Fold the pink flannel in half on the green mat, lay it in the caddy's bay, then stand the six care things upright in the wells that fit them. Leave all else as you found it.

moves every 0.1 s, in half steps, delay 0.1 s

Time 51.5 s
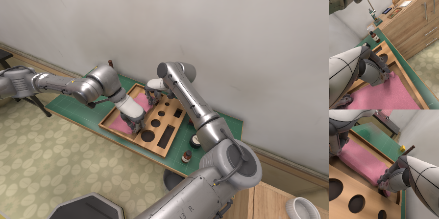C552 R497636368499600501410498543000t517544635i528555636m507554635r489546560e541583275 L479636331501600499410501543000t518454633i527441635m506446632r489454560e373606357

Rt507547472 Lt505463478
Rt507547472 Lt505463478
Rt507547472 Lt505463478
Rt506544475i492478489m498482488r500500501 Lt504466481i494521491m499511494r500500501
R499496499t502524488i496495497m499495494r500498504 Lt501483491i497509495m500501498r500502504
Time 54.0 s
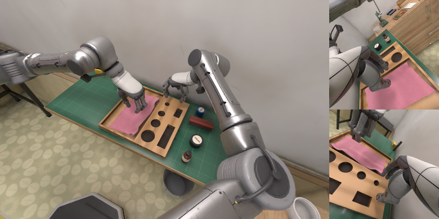C552 R524622364498600501414498551054t513516634i526586635m507586635r489544572e547574267 L476618347503600503409502542026t515471634i526428636m507428635r489456571e371594362

R603496484500514497500 L448476592506500500500
R599500486500514497500 L448474592504498499500
R595504487499514499500 L449474593506498497500
R578512487499512499500 L448476592507500499500
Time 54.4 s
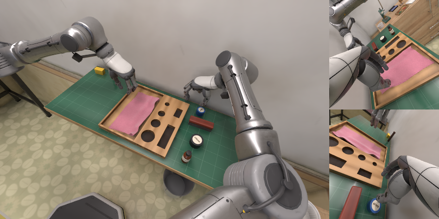C552 R546622361499600500420499560055t513515634i526586635m507587635r489544572e549573263 L466612367505600507409502542026t515471634i526428636m507428635r489456571e360589365

R551522491 L449476591506500500500
R525522494500504497500 L449474591506500500500
L448474592507498499500
L448474592506498497500
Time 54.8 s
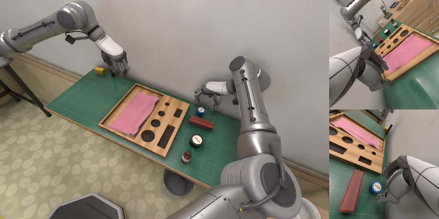C552 R557627359499600500423499564055t513515634i526586635m507587635r489544572e548575264 L456608388506599511409501542026t515471634i526428636m507428635r489456571e354584366

R496496499 L448474592506500497500
L449476591507500499500
L451476586507498499500
L456478575506498500500
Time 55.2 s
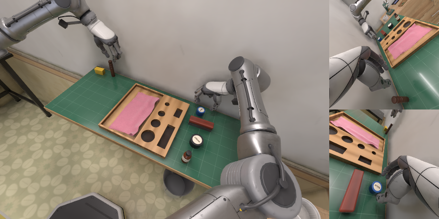C552 R557627359500600500423500564055t513515634i526586635m507587635r489544572e548575264 L445603408508599515409501542026t515471634i526428636m507428635r489456571e351579367

L468482555
L480490534503500500500
R497498497 L492494514
L496496501503500500500
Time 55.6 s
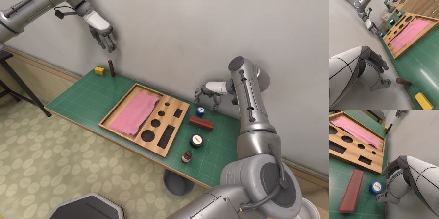C552 R557627359500600500423500564055t513515634i526586635m507587635r489544572e548575264 L439600419508598516409501542026t515471634i526428636m507428635r489456571e352575367

hold
hold
R496520501e492504517
R494540503
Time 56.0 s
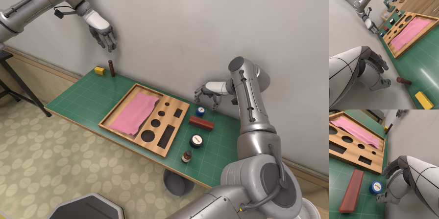C552 R556627359500600500423500564055t513515634i526586635m507587635r489544572e548575264 L439600419508598517409500542026t515471634i526428636m507428635r489456571e352575367

R496546501
R499540499
R497524497
hold
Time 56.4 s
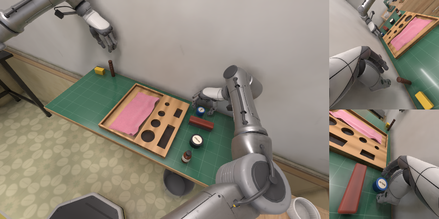C552 R556637360500600500423500564055t513515634i526586635m507587635r489544572e547578265 L439600419508598517409500541026t515471634i526428636m507428635r489456571e352575367

hold
hold
Rt500503500i500498500m500498500
Rt501506500i500495500m500495500
hold
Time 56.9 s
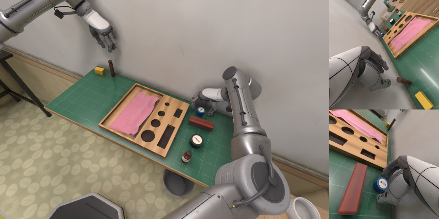C552 R556637360500600500423500564054t513516634i526586635m507586635r489544572e547579265 L439600419508598517409500541026t515471634i526428636m507428635r489456571e352575367

Rt501504500i500495500m500495500 L499498499
Rt501503500i500495500m500495500
Rt500503500m500495500
Rt500503500i500496500m500495500
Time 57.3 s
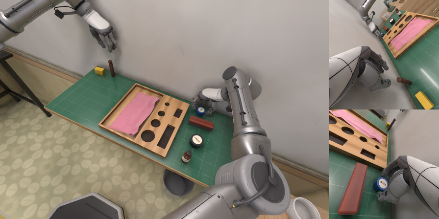C552 R556637360500600500423500564042t514522634i526580635m507580635r489544572e547579265 L439600419508598517409500541026t515471634i526428636m507428635r489456571e352575367

Rt501503500i500496500m500495500
Rt501504500i500496500m500495500
Rt500499500i500501500m500495500
Rt500506499i499498500m500498499r500500499
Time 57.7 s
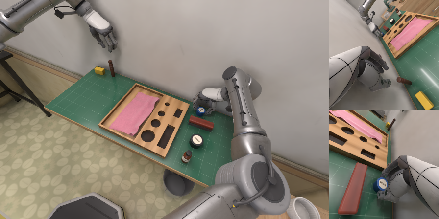C552 R556637360500600500423500564035t514524634i526576635m507574636r489544572e547579265 L439600419508598517409500541026t515471634i526428636m507428635r489456571e352575367

Rt501513498i499494499m500495498r500500497
Rt501514497
Rt501511498i500496499m500496498r500500497
Rt501512498i499495499m499495498r500500497
Rt501512498i499494499r500500497
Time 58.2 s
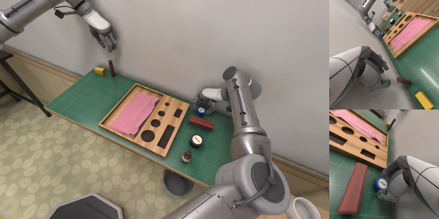C552 R556637360500600500423500564033t514525634i526575635m507574635r489544569e547579265 L439600419508598517409500541026t515471634i526428636m507428635r489456571e352575367

Rt501514497i499492498m500493498r500500497
R497494497t501514497m500492498r500501497
R497476497t501514497i499491498r500501497
R493452496t501515497r500501497
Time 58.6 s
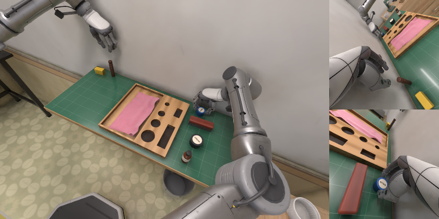C552 R556637360500600500423500564032t514526634i526575635m507573635r489544565e547579265 L439600419508598517409500541026t515471634i526428636m507428635r489456571e352575367

R476432490t501516496r500501497
R456426482t501516496
R432444472t501517496i499491498m500492497r500501499e518476462
R414470465t501519495i499490498m500491497r500501499e518484459
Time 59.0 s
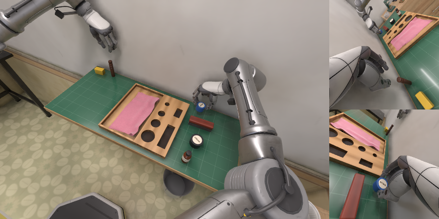C552 R551624358500600500423500564032t514526634i526575635m507573635r489546561e550573260 L439600419508598517409500541026t515471634i526428636m507428635r489456571e352575367

R405490462t501519495e515492459
R404498461t501519495
R404500461t501518495
R402500462t501518495
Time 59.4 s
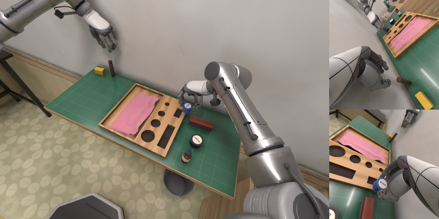C552 R533621351501600500423500564032t515526634i526575636m507573635r489546560e554570249 L439600419508598517409500541026t515471634i526428636m507428635r489456571e352575367

R402500462t501518495
R405502462t501518495
R414514465t501518496
R426526469t501518496
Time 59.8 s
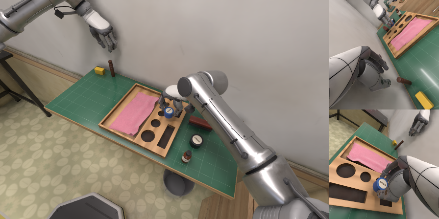C552 R512621343501600500423500564032t515526634i526575636m507573635r489546560e556570244 L439600419508598517409500542026t515471634i526428636m507428635r489456571e352575367

R452534480t501518496e499512504
R477534492t501519495e499514504
R493522496t501519495
Rt501519495
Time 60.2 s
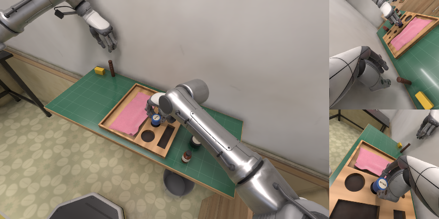C552 R502628339500600500423500564032t514526634i526574635m507573635r489546560e556572244 L439600419508598517409500542026t515471634i526428636m507428635r489456571e353575367

Rt501519495
Rt501519495
Rt501519495
R500504500t501519495
R500508500t501519495
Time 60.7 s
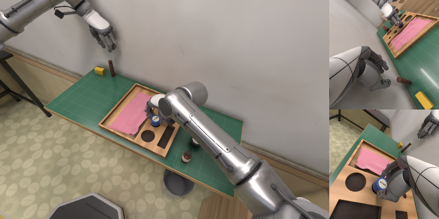C552 R501629339500600500423500564032t515526634i526575636m507573635r489546560e556573243 L439600419508598517409500541026t515471634i526428636m507428635r489456571e353575367

R499510499t501519495
R499510499t501519495
R500508500t501519495
R500508500t501519495
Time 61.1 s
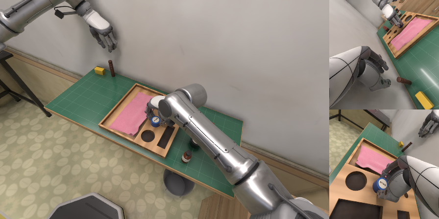C552 R502631339500600500423500564032t515526634i526575636m507573635r489546560e556574244 L439600419508598517409500541026t515471634i526428636m507428635r489456571e353575367

R499510499t501519495
R499510499t501519495
R499508499t501519495i498490497m500492497
Rt501519495
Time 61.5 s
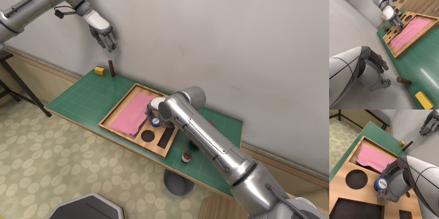C552 R502634339500600500423500564032t515526634i526575636m507573635r489546560e556576244 L439600419508598517409500541026t515471634i526428636m507428635r489456571e353575367

Rt501519495
Rt501519495
Rt501519496i498490498
Rt500513497i499493498m500494498
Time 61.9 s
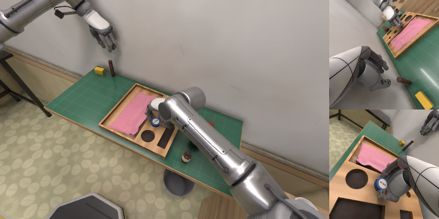C552 R502634339500600500423500564032t515526634i526575635m507573635r489546560e555576244 L439600419508598517409500541026t515471634i526428636m507428635r489456571e353575367

Rt500504500i500498500m500498500
R499496499t500499500i501500500m500501500
R499494499i500501500
R500488497m500501500
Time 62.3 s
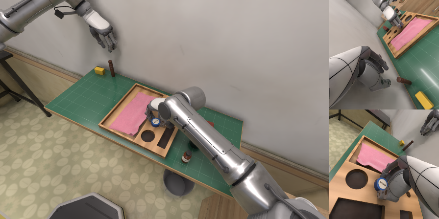C552 R502634339500600500423500564035t514524634i527575636m507574636r489546560e555576244 L439600419508598517409500541026t515471634i526428636m507428635r489456571e353575367

R504470499500504500500t500500499i499501500m500501500
R514454500500510500500t500497500i500503500m500503500
R531452500501522499500t499493500i500507500m500508500r500499504
R547460498500534500500t499495500i500506500r500497507
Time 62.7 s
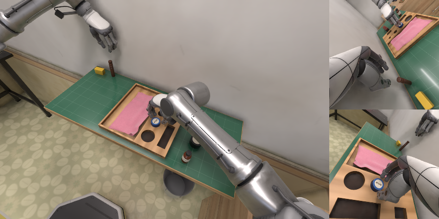C552 R504627339500600500427500568038t514522634i526578635m507576636r489546560e556573243 L439600419508598517409500541026t515471634i526428636m507428635r489456571e353575367

R554474500500538500500r500498508
R555486501500538500500r500499506
R554492500500538500500r500500504
R554494500500540497500
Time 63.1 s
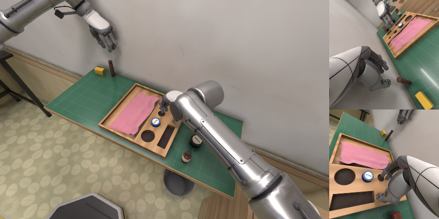C552 R516623340499600500448500586048t513518634i526583635m507583636r489544569e557569236 L439600419508598517409500541026t515471634i526428636m507428635r489456571e353575367

R554494500500540497500r500500502
R554494500501538499500
R555494501501538499500
R555494501501538499500
